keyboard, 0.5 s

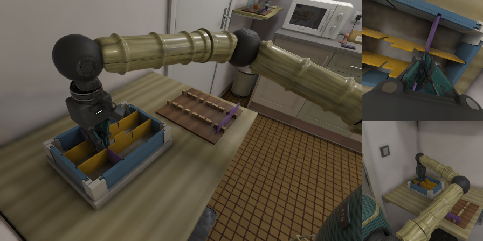R -178 394 363, 0 100 1, -59 1 -81, 3. Camera 471, 6 63 77, 100 -10 0

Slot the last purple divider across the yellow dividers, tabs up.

> f2 z13
